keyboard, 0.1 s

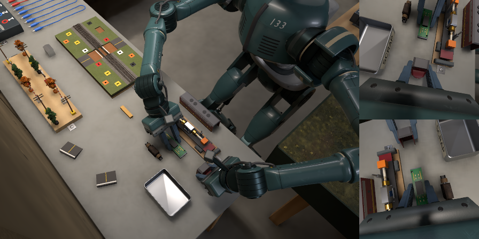R 7 772 404, 34 86 -38, -74 0 -67, 29. L 104 769 305, -38 82 42, 74 0 67, 34. Camera 789, 3 84 54, 100 -4 0

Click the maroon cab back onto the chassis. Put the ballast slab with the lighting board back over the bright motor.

R> d3 r16 w2 x4 L> d1 r11 w6 x8
